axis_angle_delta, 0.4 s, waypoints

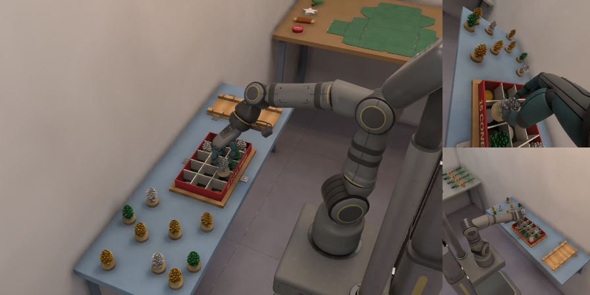R 400 0 93, 0 0 -100, 70 72 0, 13, tips 13 22 104, 13 57 105, 6 37 53. Base. Camera 13 876 966, 31 -69 -65, -91 -41 0

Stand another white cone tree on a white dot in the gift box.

position: 0.1 0.0 -3.2; rotation: -0.33 0.61 -0.72 0.7; gripper: 0.0; thumb: 0.1 1.1 -0.3; index: 0.1 -1.0 -0.2; middle: 0.0 0.0 0.1
base: 0.0 0.0 0.0
